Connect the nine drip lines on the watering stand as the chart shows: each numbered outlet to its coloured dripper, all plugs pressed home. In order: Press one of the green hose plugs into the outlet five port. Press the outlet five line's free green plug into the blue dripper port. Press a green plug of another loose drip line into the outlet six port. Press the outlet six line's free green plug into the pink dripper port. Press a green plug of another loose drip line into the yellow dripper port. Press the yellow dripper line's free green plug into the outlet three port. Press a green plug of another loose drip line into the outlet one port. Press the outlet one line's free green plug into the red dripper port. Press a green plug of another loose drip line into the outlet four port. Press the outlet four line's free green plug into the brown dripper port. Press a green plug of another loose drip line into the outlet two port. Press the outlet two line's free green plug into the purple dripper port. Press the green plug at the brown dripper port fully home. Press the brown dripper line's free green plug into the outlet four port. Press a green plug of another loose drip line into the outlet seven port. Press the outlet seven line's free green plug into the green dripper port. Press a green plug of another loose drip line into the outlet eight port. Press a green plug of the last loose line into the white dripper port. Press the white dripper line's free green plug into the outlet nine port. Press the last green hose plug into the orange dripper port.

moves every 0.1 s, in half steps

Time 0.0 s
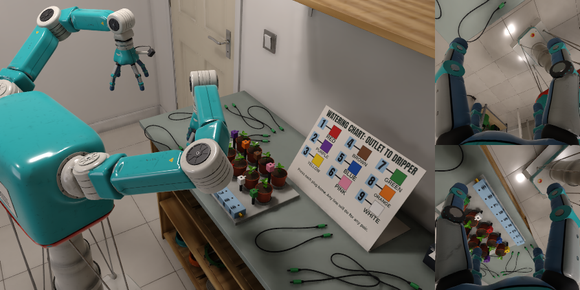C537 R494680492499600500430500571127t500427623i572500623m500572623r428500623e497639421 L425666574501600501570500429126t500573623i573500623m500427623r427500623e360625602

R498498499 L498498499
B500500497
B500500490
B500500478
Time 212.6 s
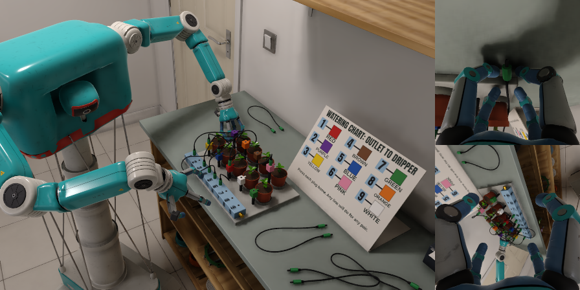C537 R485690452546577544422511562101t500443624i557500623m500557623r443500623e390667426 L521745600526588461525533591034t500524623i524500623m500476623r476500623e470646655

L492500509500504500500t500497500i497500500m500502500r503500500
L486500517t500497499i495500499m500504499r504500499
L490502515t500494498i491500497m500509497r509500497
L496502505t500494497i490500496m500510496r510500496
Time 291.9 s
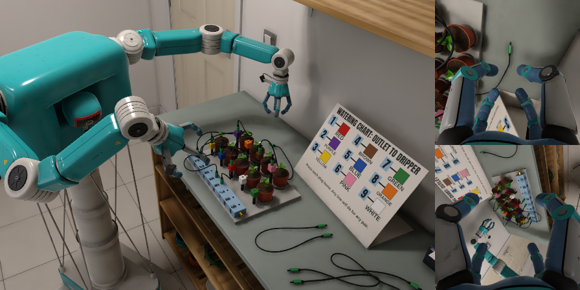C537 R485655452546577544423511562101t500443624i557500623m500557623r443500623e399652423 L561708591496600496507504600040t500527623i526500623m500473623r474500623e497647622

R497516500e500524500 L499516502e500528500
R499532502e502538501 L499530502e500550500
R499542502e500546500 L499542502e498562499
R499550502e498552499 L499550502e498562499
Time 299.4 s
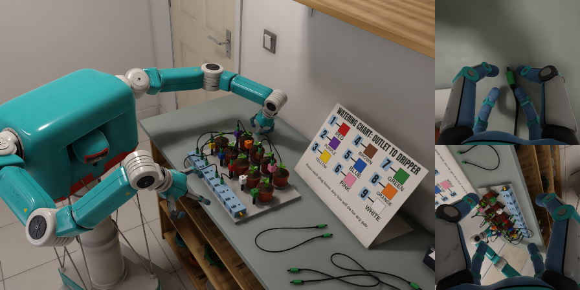C537 R485690452546577544423511562101t500443624i557500623m500557623r443500623e400689422 L548740610479585549544463582038t500526623i525500623m500475623r475500623e498687621

L501498493535502511500m500499500e521500440
L499498494525502508500m500499500r499500500
L498498499515502504500e509498474
hold
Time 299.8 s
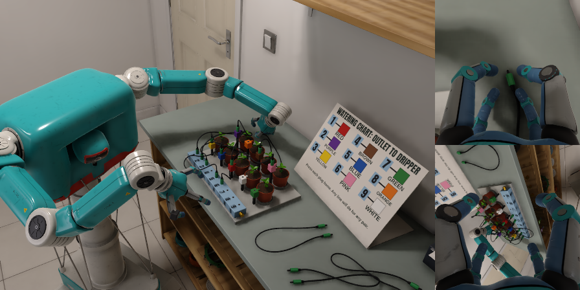C537 R485690452546577544423511562101t500443624i557500623m500557623r443500623e400689422 L548740609475572565548451573039t500527623i527500623m500474623r474500623e501687611

hold
hold
hold
L502498501498490499500
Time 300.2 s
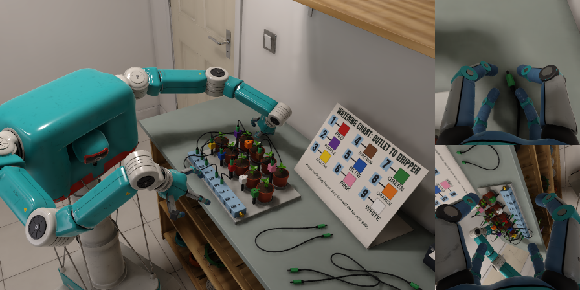C537 R485690452546577544422511562101t500443624i557500623m500557623r443500623e400689422 L549740609475572565548451573040t500527623i527500623m500474623r474500623e501686611

L505496504498480499500
L507498504500472500500e506500461
L507498504500470500500e510500451
L507496504500474500500
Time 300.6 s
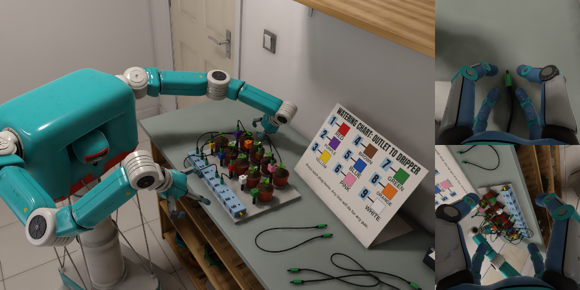C537 R485690452546577544423511562101t500443624i557500623m500557623r443500623e400689422 L550740610463572559533451581040t500527623i527500623m500474623r474500623e503687604

L505496504500480500500
L500498503501490498500
hold
hold
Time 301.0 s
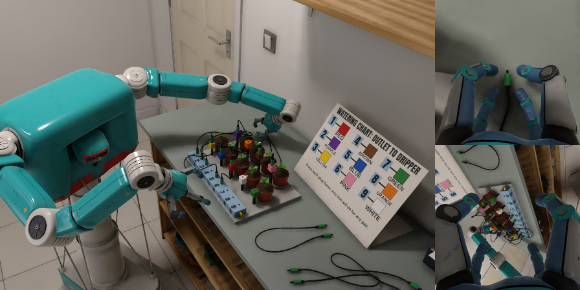C537 R485690452546577544423511562101t500443624i557500623m500557623r443500623e400689422 L550740610458572556525451583040t500527623i527500623m500474623r474500623e504688598

hold
L500502503500498500500t500496500i496500500m500504500r504500500
L500508503t500495500
L500520500i495500500m500505500r504500500
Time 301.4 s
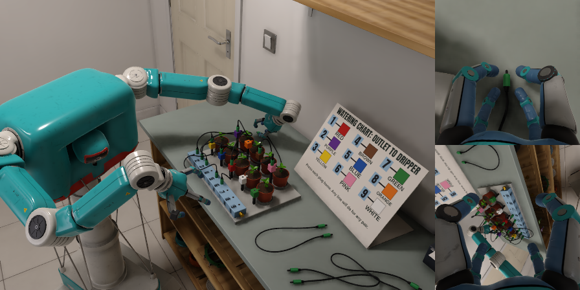C537 R485690452546577544423511562101t500443624i557500623m500557623r443500623e400689422 L551741611458572555525451583035t500524623i524500623m500476623r476500623e504688597

L497530500t500496500i495500500m500505500r505500500
L499526502t500498499i497500499m500503499r503500499
L499516502t500495499i494500498m500506498r507500498
Lt500495498i494500497m500504498r505500498
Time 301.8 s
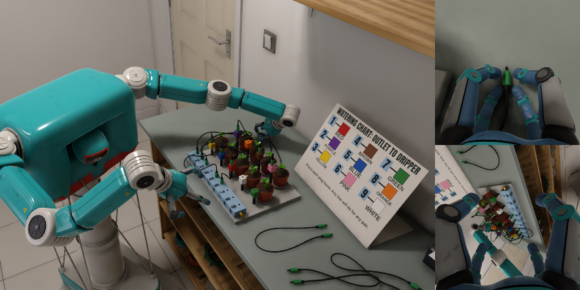C537 R485690452546577544423511562101t500443624i557500623m500557623r443500623e400689422 L551746610458572555525451583023t500520622i520500622m500483621r483500621e503691592

Lt500496499i495500498
Li497500499m500501500r501500500
Lt500499500i498500500m500500501
Lt500498499i496500499m500502500r502500500
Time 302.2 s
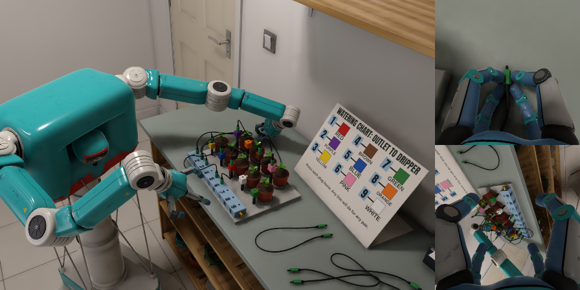C537 R485690452546577544423511562101t500443624i557500623m500557623r443500623e400689422 L551746610458572555525451583016t500516621i515500620m500487620r487500620e503692592

L497500503499498502500t500491496i488500494m500511495r511500495
L496498505t500488494i484500491m500515492r515500492
L497498503502500501500t500487493i482500489m500517489r517500489
Lm500517490r517500490
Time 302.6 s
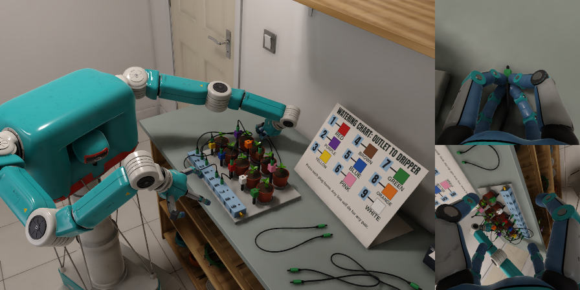C537 R485690452546577544422511562101t500443624i557500623m500557623r443500623e400689422 L550747611457572555525451584006t500510619i510500619m500491618r491500619e503692591

Lt500488493i481500488m500518489r518500488
L499500502t500486491i479500485m500520486r520500486
Li478500485
Lr520500486
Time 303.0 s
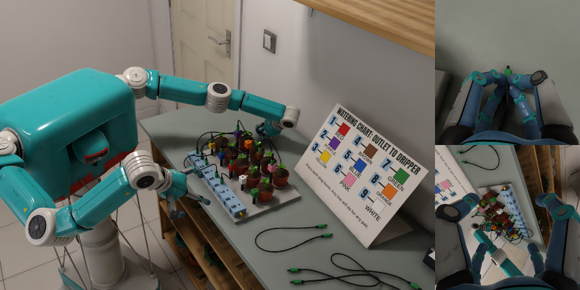C537 R485690452546577544422511562101t500443624i557500623m500557623r443500623e400689422 L550747611457571555525451583005t500510619i510500619m500491619r491500619e503692590

L499502502
hold
hold
L500504503
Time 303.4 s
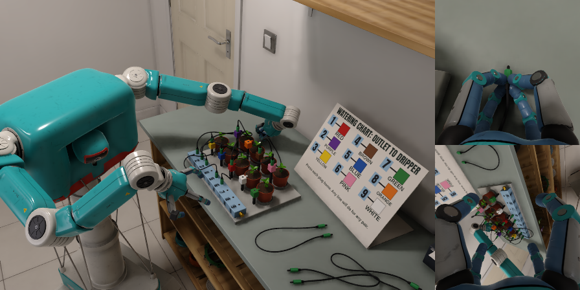C537 R485690452546577544423511562101t500443624i557500623m500557623r443500623e400689422 L550747610457571555525451583005t500510619i510500619m500491619r491500619e503692590

L500500503
L499490502
L499478502
L499464502
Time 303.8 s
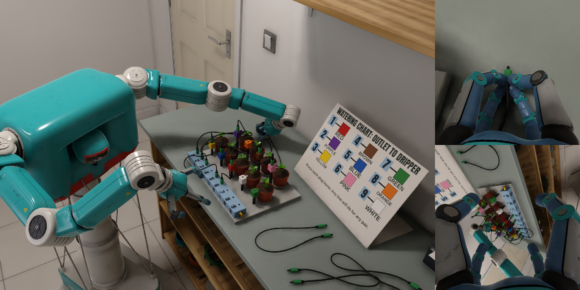C537 R485690452546577544422511562101t500443624i557500623m500557623r443500623e400689422 L550745611457571555525451583005t500510619i510500619m500491619r491500619e503691593

L497466500
L499480502
hold
hold
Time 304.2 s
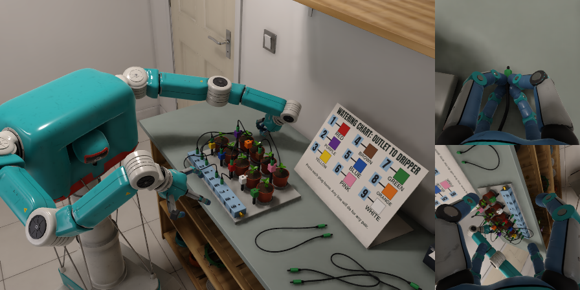C537 R485690452546577544422511562101t500443624i557500623m500557623r443500623e400689422 L550741611457572555525451584005t500510619i510500619m500491619r491500619e504689596

hold
R499494502 L499494502
R499484502e500488500 L499486502e498490499
R497470500e499474502 L499472502e498478496
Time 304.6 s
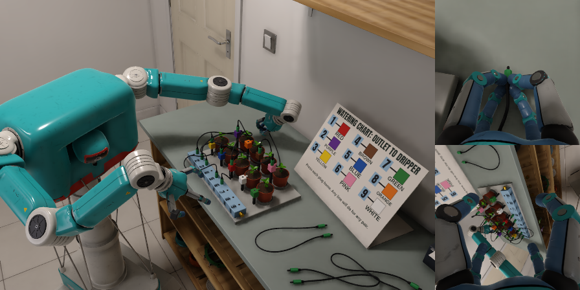C537 R485689452546577544422511562101t500443624i557500623m500557623r443500623e401688422 L550740611457571555525451583005t500510619i510500619m500491619r491500619e504688596

R496456502e497462503 L497458500e497466495
R497448503e499452504 L497448500e497460495
R499450502e499452504 L499450502e497460495
R500454500e500458503 L499456502e497464495
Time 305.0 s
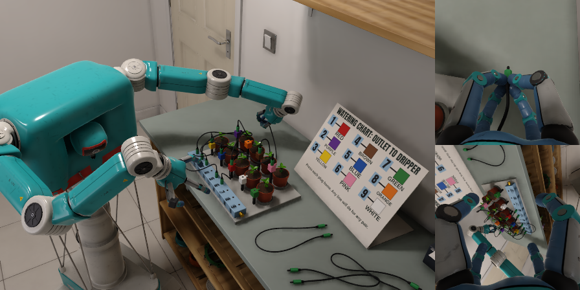C537 R485679452546577544423511562101t500443624i557500623m500557623r443500623e400678423 L550730611457572555525451584005t500510619i510500619m500491619r491500619e503680595

R497464500e497466503 L498464499e496470492
R499462502e497466503 L497462500e496468492
R499460502e497462503 L499458502e495464491
R499462502e499464502 L499462502e497468487
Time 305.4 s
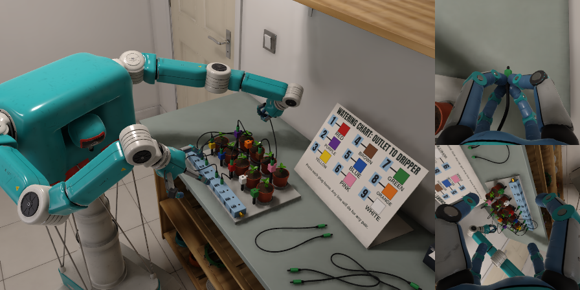C537 R485671452546577544423511562101t500443624i557500623m500557623r443500623e400670423 L551722611457572555525451584005t500510619i510500619m500491619r491500619e503672593

R497466500e499468502 L497466500e496472489
R497464500e499466502 L497464500e496468486
R499458502e499460502 L499458502e497458466
R499454502e499456502 L496454502e498456475
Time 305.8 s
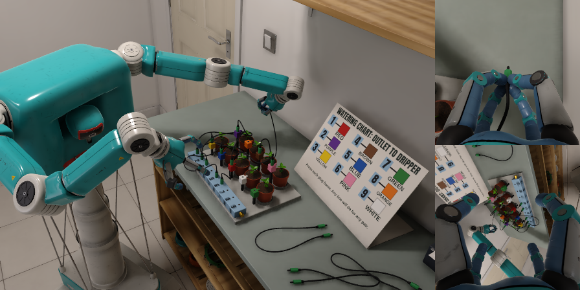C537 R485664452546577544422511562101t500443624i557500623m500557623r443500623e400662424 L551714611457572555525451584005t500510619i510500619m500491619r491500619e502665589

R499452502e499454502 L497450500e498458496
R499458502e499460502 L497458503e498460493
R497468503e497470500 L496470502e497464485
R497484500 L497482500e498478490
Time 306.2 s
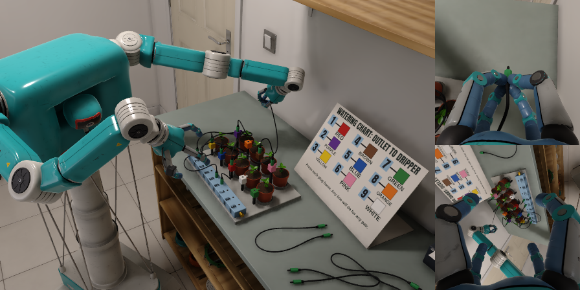C537 R485655452546577544422511562101t500443624i557500623m500557623r443500623e400653424 L550706611457572555525451584005t500510619i510500619m500491619r491500619e502656587

hold
hold
hold
hold
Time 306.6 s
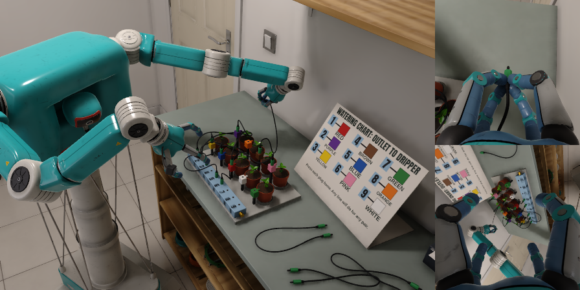C537 R485655452546577544422511562101t500443624i557500623m500557623r443500623e400653424 L550706611457572555525451584005t500510619i510500619m500491619r491500619e502655587

R497500500 L512480495499500489500e503496534
R499506502 L511478493499498486500e505484563
R499508502 L490490500499496494500e505478563
R497508503 L482496500501494498500e500480547
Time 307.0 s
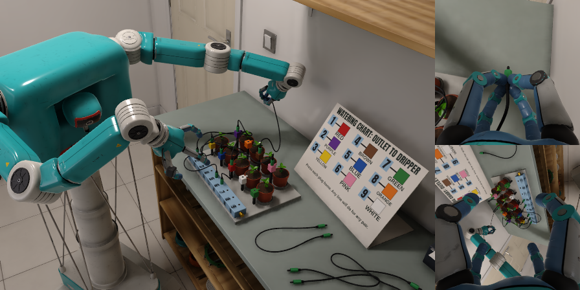C537 R485657452546577544423511562101t500443624i557500623m500557623r443500623e399654424 L551703610461574555521449584005t500510619i509500619m500491619r491500619e502652596

R497508500 L490490497499496494500e499484536
R499508502 L497486495499496492500
R499506502 L497484497499496492500
R497512503 L495480493499496489500
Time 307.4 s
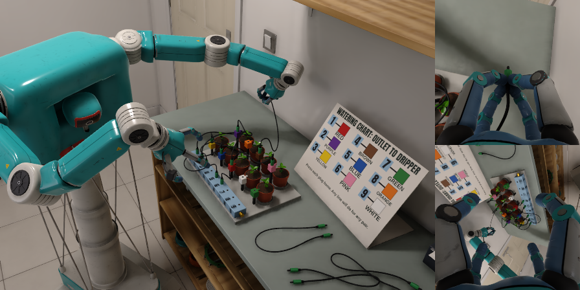C537 R485659452546577544422511562101t500443624i557500623m500557623r443500623e399656424 L550702609463576554516448584005t500510619i509500619m500492619r491500619e502650603

R497538500 L493446474499490476500e497458544
R498566499 L490410455499484463500e491428555
R498582499 L485390443497482456500e486418548
R497582500 L483388439494480456500e487422531
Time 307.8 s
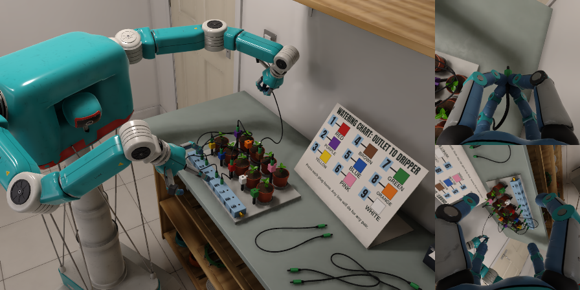C537 R485672452546577544422511562101t500443624i557500623m500557623r443500623e396664424 L549686600478583550495448585005t500510619i509500619m500492619r491500619e500637613

R499580502 L481390435493478455500e485426521
R499566502 L478392432490476453500e483422514
R497554500 L466402428485472449500e475420518
R497538500 L454412423480466442500e474434522
